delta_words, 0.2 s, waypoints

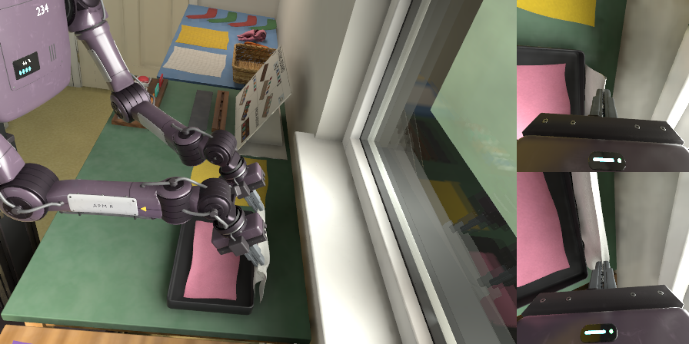R 116 724 602, 56 83 0, 83 -56 0, 2. L 115 724 781, 56 83 0, 83 -56 0, 2. Base. Camera 846, 10 61 78, 99 -16 0

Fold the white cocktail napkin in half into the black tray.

R left 13 down 6 close 2 L left 13 down 6 close 2 B500500500
